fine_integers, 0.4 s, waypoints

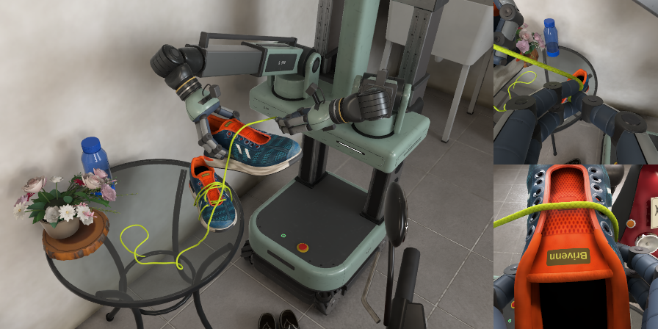R 655 85 1069, -7 76 -64, 99 11 2, 74, tips 0 -49 145, 12 43 147, -12 41 147. L 497 118 1063, 19 -85 -49, -98 -21 0, 0, tips 0 3 145, 12 -5 147, -12 -2 147. Camera 1319 698 1758, -58 -50 -64, -65 76 1
65542,8467,106948,-15916,-17874,-7599,7351,0,-4903,14525,1151,4252,14672,-1151,4065,14658,49673,11840,106266,17651,-14258,10380,0,0,340,14508,1151,-458,14695,-1152,-233,14705

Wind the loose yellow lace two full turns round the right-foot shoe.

64777,9769,109122,-15971,-17665,-7720,5862,0,-2227,14232,1152,1866,14320,-1152,1979,14344,48326,13383,94783,17122,-14621,10024,43,0,-1863,13207,1151,1445,13695,-1152,1572,13711
